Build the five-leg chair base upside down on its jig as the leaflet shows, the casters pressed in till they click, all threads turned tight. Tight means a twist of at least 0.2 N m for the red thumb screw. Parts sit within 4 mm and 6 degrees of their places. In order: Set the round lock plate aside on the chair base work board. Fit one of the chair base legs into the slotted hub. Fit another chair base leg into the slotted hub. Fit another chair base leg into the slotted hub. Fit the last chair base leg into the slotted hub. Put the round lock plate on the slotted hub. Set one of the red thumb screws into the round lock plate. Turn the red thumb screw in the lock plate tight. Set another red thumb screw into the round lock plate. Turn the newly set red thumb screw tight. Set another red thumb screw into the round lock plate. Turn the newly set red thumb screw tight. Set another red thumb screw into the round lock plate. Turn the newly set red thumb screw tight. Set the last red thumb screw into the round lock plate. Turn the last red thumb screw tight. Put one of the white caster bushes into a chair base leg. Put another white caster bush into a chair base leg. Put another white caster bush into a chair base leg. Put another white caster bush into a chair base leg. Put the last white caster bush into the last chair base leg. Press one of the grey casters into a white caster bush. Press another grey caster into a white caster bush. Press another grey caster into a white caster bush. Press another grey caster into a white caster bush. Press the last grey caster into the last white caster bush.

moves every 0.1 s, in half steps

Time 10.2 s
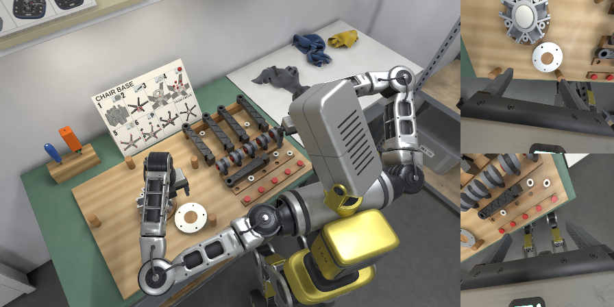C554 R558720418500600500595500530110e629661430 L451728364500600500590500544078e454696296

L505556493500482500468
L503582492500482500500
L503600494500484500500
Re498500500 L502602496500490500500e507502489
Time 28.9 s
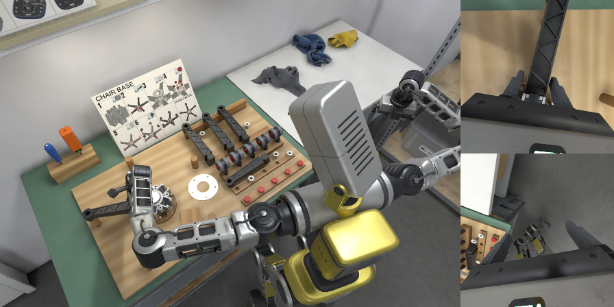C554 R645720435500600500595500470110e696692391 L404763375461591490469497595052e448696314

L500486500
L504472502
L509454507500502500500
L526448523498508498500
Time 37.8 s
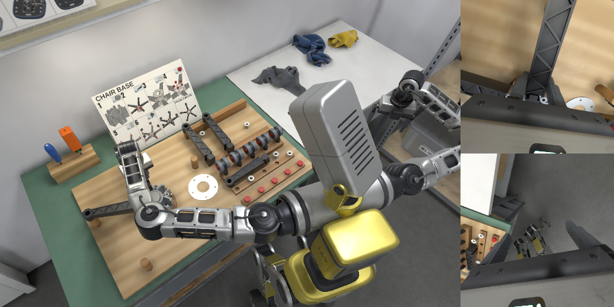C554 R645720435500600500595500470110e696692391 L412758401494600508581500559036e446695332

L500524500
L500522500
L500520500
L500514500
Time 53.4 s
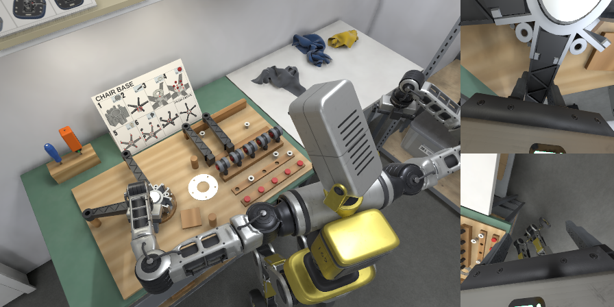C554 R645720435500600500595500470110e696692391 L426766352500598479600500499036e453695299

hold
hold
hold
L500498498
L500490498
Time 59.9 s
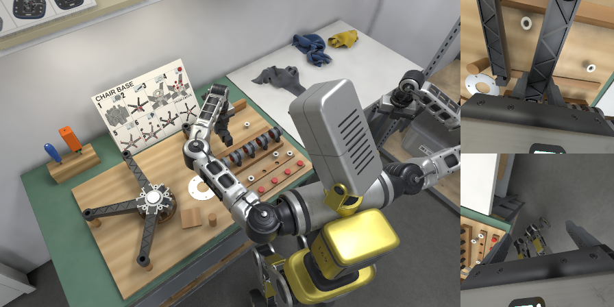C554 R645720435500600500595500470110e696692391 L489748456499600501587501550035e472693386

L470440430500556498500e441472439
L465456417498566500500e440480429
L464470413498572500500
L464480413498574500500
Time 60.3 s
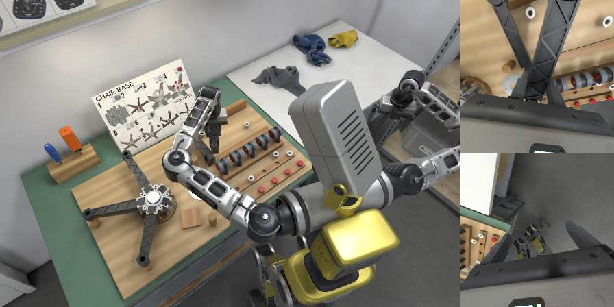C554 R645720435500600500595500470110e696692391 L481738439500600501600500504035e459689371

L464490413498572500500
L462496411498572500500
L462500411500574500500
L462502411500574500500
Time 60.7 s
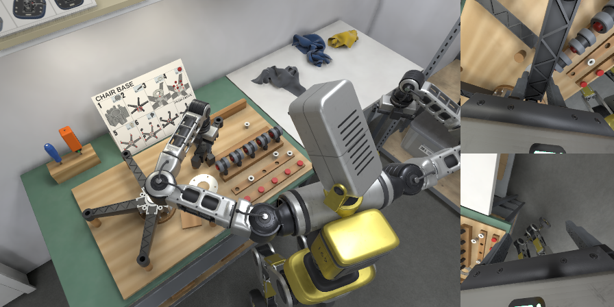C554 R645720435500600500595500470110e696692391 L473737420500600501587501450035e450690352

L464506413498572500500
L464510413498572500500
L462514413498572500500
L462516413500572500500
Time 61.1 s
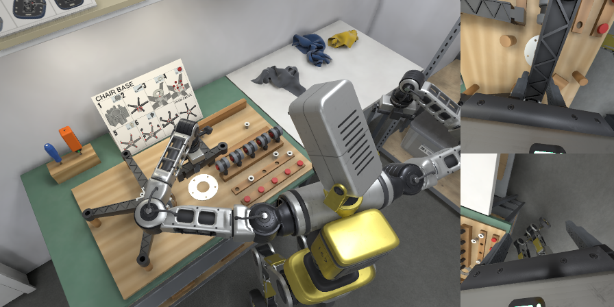C554 R645720435500600500595500470110e696692391 L465739401500600501547501412035e446693331

L464518413500572500500
L465520415500570502500
L468522426500562502500
L473522437498554500500
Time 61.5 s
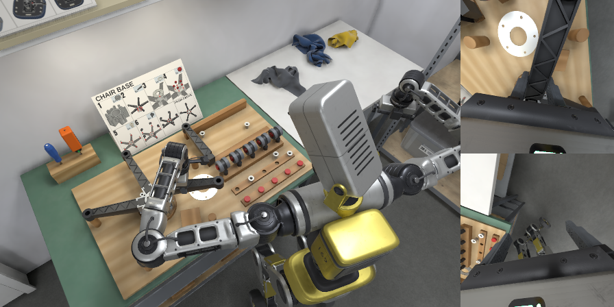C554 R645720435500600500595500470110e696692391 L457743383499600501497501400035e449694311

L478520449498544500500
L484518462500532500500
L491516477500520500500
L493514487500510500500e503506488
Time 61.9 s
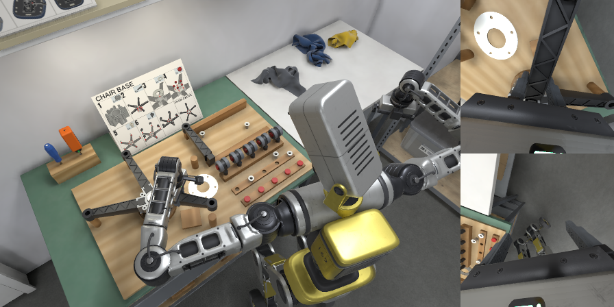C554 R645720435500600500595500470110e696692391 L453748374500600501472501404035e452694301

Le500506496
hold
hold
hold
L502502500498502500500
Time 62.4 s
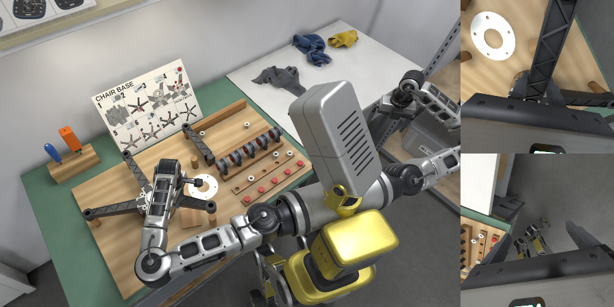C554 R645720435500600500595500470110e696692391 L453749373500600501470501405035e452695301

L502504500
L500506500
L500510500
L500514500
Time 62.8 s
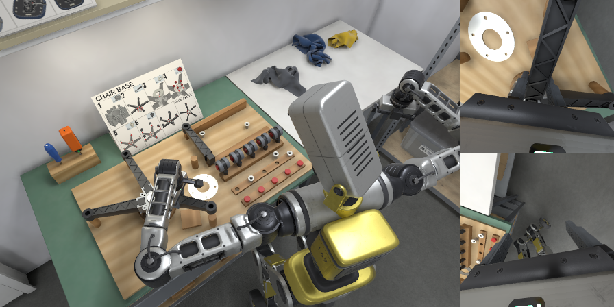C554 R645720435500600500595500470110e696692391 L453750373500600500469500405035e452695301

L500518500
L500522498
L500522500
L500522500
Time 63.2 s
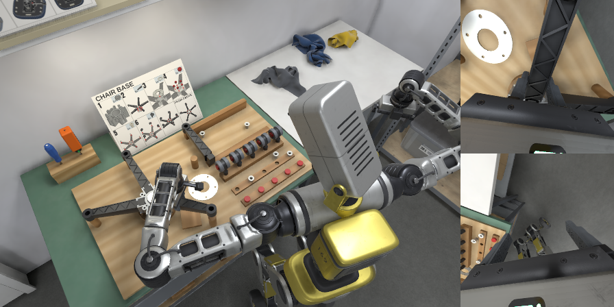C554 R645720435500600500595500470110e696692391 L453755373500600500469500405035e452695301

L500524500
L500524500
L502522500
L502518500
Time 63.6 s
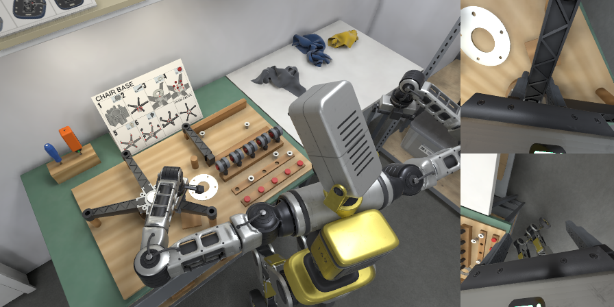C554 R645720435500600500595500470110e696692391 L453761373500600500469500405035e451695302

L500516500
L500510500
hold
L500500500
hold
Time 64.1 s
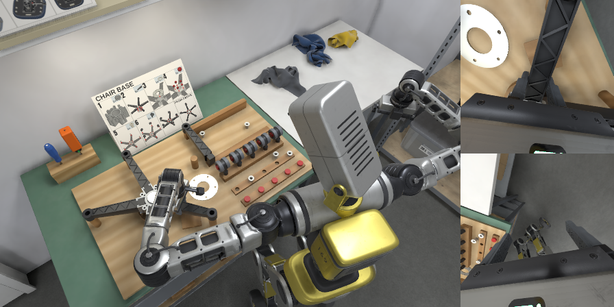C554 R645720435500600500595500470110e696692391 L453763373500600500469500405035e451695302

hold
L500500500500500500515
hold
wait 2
L500498500
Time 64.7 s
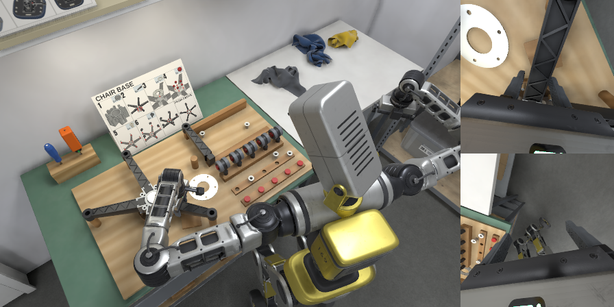C554 R645720435500600500595500470110e696692391 L453763373500600500469500405050e451695303

L500490500
L500480500500498500500
L501464506500492500500
L504452519500482500500
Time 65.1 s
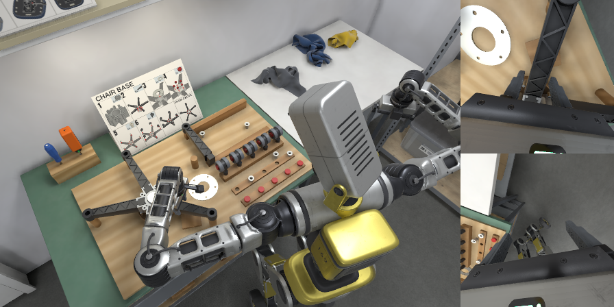C554 R645720435500600500595500470110e696692391 L453759374500600500472500404050e451695302

L510454539500462500500
L512462556500444500500
L516470568500430500500e480498572
L517476576500422500500e483492581
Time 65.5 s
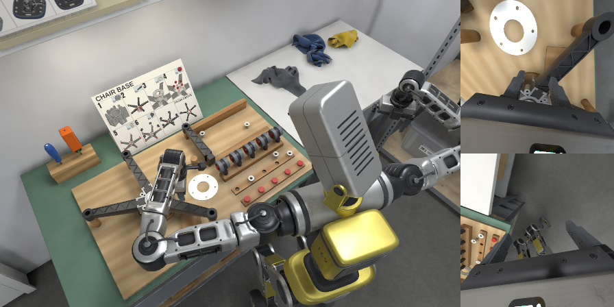C554 R645720435500600500595500470110e696692391 L455750385500600500511500401050e448695314

Re500496498 L517482580500420500500e488490583
L517486578500420500500e495494582
L517488578500420500500e499494580
L519492579502418500500e503492577
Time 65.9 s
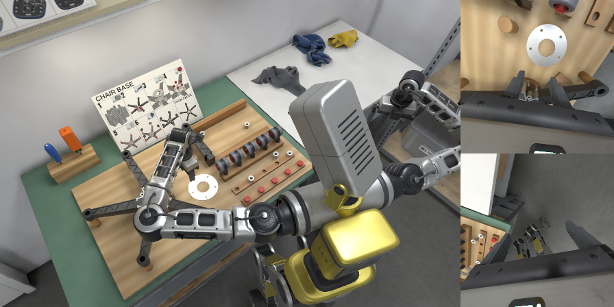C554 R645720435500600500595500470110e696692391 L459746403500600499566499425050e446693332

L519494579502418500500
L517498578500420500500
L517500578500420500500
L517504578502420500500
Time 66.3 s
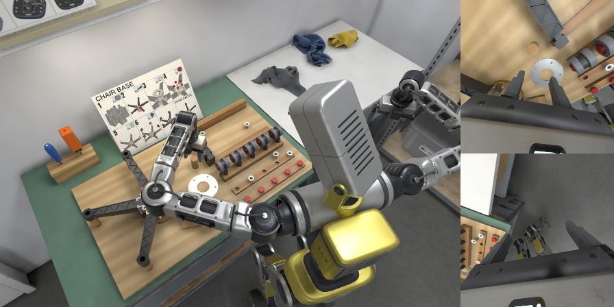C554 R645720435500600500595500470110e696692391 L464746420500600499598500478050e449693350

L517508578502420500500
L517510576502420500500e530500572
L516516568502428500500e531496564
L513520558502440500500e528502552
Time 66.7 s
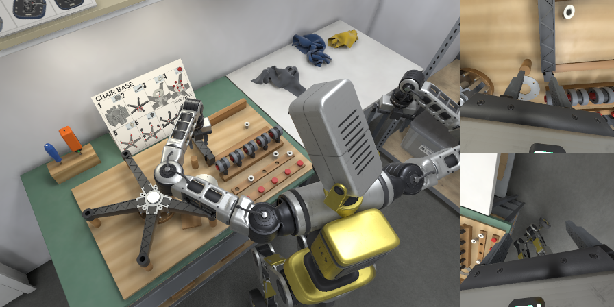C554 R645720435500600500595500470110e696692391 L467748437500600500593500536050e456693366

L509524545502454500500
L506526533500466500500
L504522521500480500500
L503518508502492502500
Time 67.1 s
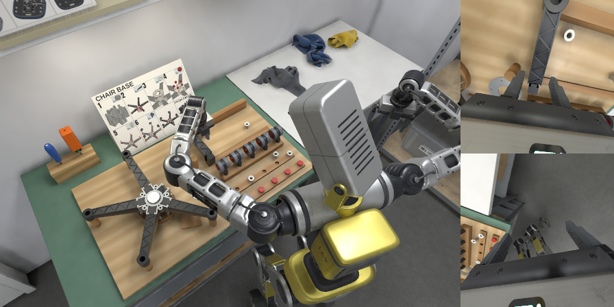C554 R645720435500600500595500470110e696692391 L469753445500600500580500560050e460695373

L500510502
L500502500500500500500
L500500500
hold
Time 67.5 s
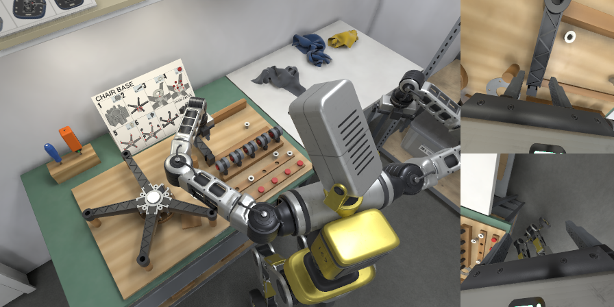C554 R645720435500600500595500470110e696692391 L469755445500600500579500561050e461695373

L500502500
L500508500
L500518500
L500536500
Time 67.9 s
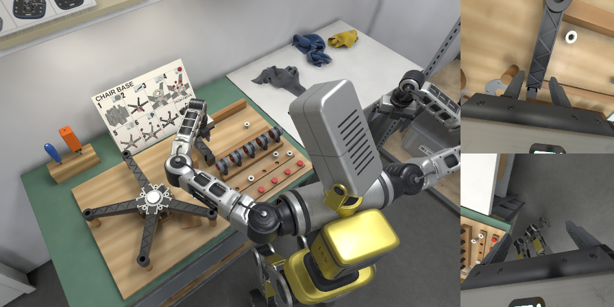C554 R645720435500600500595500470110e696692391 L469758445500600500580500561050e461696373

L500550498
L500544498
L498530500
L500518502
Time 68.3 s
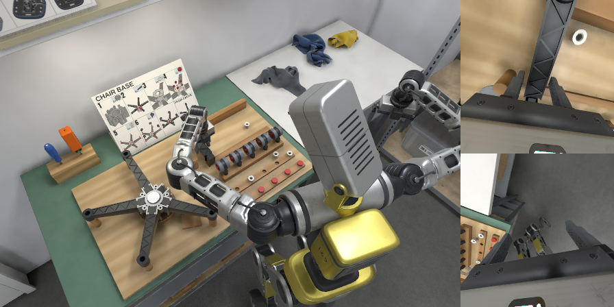C554 R645720435500600500595500470110e696692391 L469766445500600500579500561050e461701374

L500510500
hold
hold
L500500500500500500460
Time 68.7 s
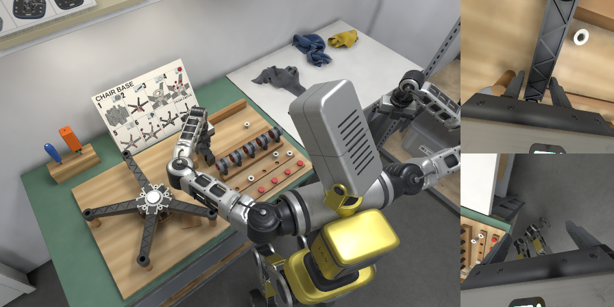C554 R645720435500600500595500470110e696692391 L469767445500600500580500561050e461701374

L500500500500500500460
L500500500500500500460
L500500500500500500490
L500500500500500500490
L500500500500500500490
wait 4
L500492500
L500482500
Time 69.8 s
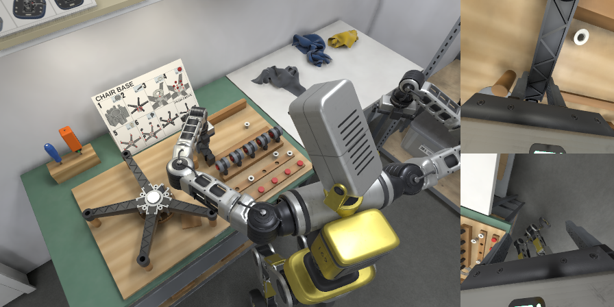C554 R645720435500600500595500470110e696692391 L469767445500600500580500561035e461701374

L500466498
L498452496502504500500
L490438485502514500500e484466482
L481430472500526500500
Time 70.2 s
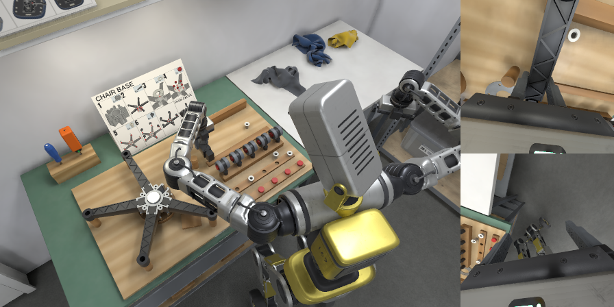C554 R645720435500600500595500470110e696692391 L468757443499600501582500557035e459696371

L469432452498542500500
L459440437498556500500
L452452426500568500500
L449464420500574500500
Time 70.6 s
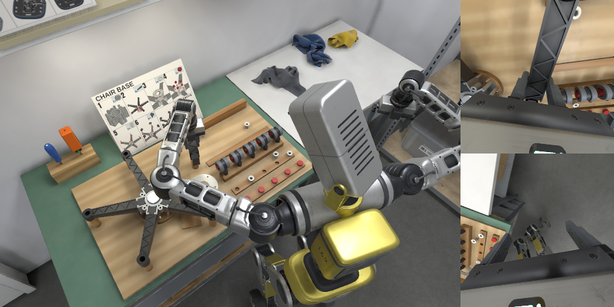C554 R645720435500600500595500470110e696692391 L460744430500600501598500519035e452692358

L445478415498576500500
L445490417498576502500
L452504426500568502500
L461514437500558500500
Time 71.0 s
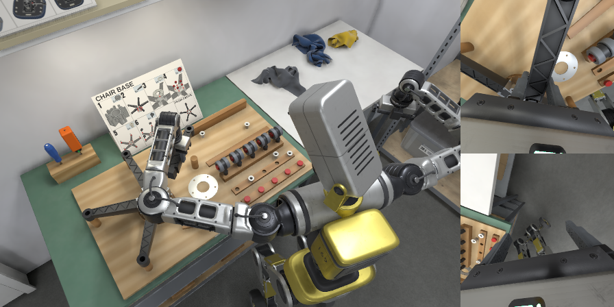C554 R645720435500600500595500470110e696692391 L448741412499600501593501464035e447692340

L469524452498544500500
L478530467498530500500
L488528483500518500500
L497520494
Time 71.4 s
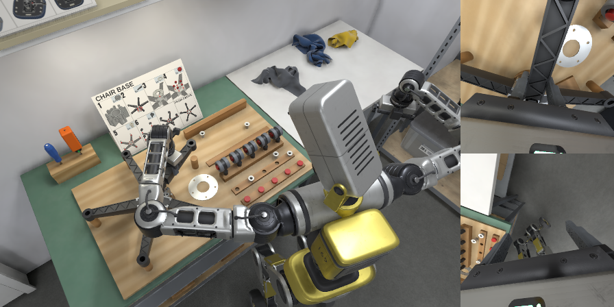C554 R645720435500600500595500470110e696692391 L443747405500600500581500441035e446694333

L500510498
L500502500
L500498500500500500500
L500498500
hold
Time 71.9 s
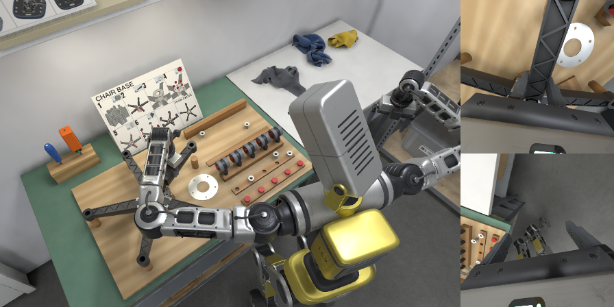C554 R645720435500600500595500470110e696692391 L443749404499600500581500441035e446695332

L500500500
L500504500
L500508500
L500510500
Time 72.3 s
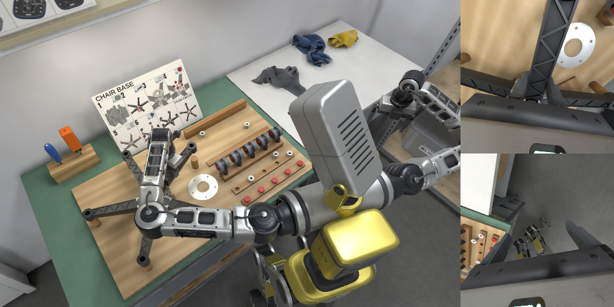C554 R645720435500600500595500470110e696692391 L443750404499600500581500441035e446695332

L500514500e500496500
L500518500
L500520500
L500522500
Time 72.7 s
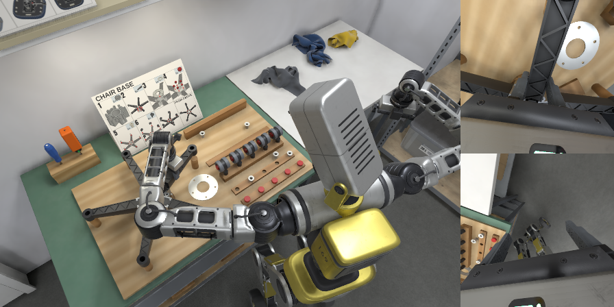C554 R645720435500600500595500470110e696691391 L443754404499600500581500441035e446695332

L500522500
L500524500
L500524500
L502522500
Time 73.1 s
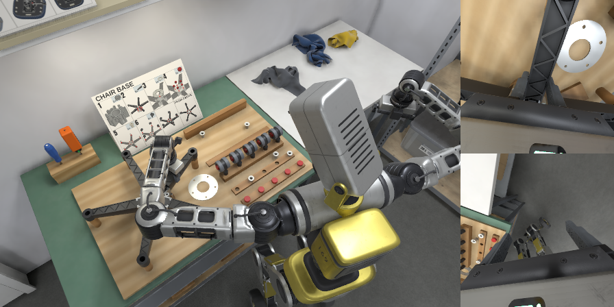C554 R645720435500600500595500470110e696691391 L443760404499600500581500441035e446696333

L502518500
L500514500
L500508500
L500504500
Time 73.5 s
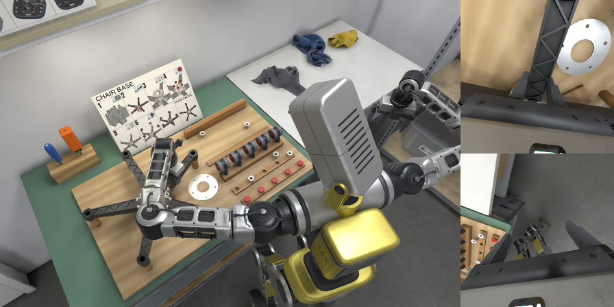C554 R645720435500600500595500470110e696691391 L443763404499600500581500441035e446697333

hold
L500500500
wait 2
L500500500500500500515
hold
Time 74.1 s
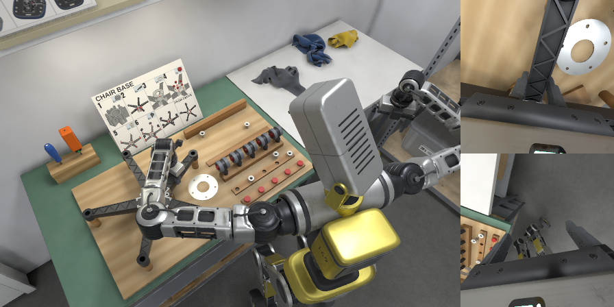C554 R645720435500600500595500470110e696691391 L443763404500600500581500441049e446697333

hold
hold
L500496500
L500488500
L500474500
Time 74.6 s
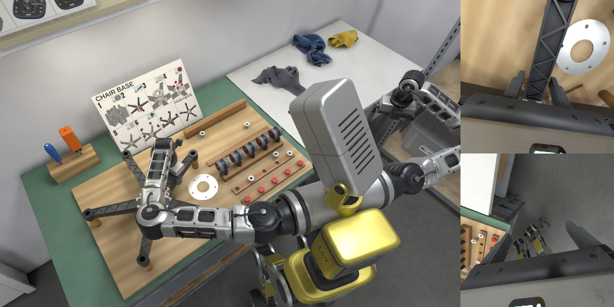C554 R645720435500600500595500470110e696691391 L443762404500600500581500441050e446697333

L500460500
L513450495500506500500
L536448488500514500500
L563464481500522500496
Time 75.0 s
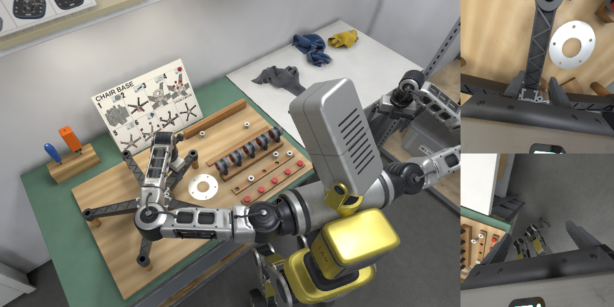C554 R645720435500600500595500470110e696691391 L446752403499600500577501437050e446695331

L583490475498532500500
L594516473498536500500
L594536473500536498500
L579548475500532498500
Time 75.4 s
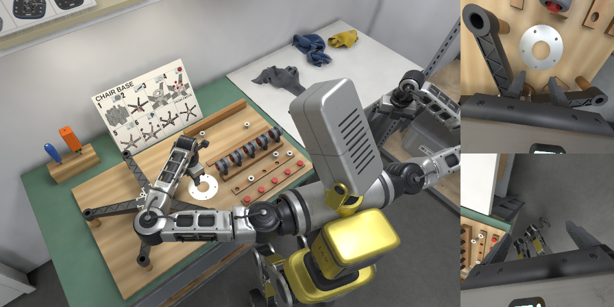C554 R645720435500600500595500470110e696691391 L466754397499600500559501419046e446696328

L561556481500524500500
L542558489500514498500e499506512
L523552493500508498500
L508536497500504500500
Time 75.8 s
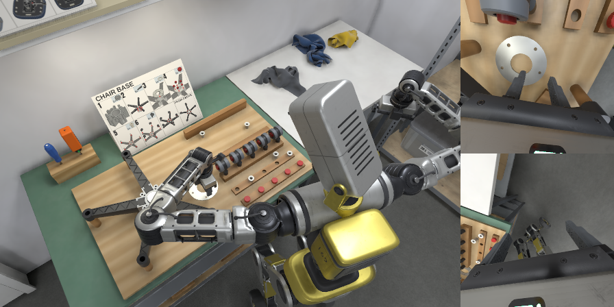C554 R645720435500600500595500470110e696692391 L475765394500600500549501413046e446697329

L504524498
L502514500
L500506500
hold
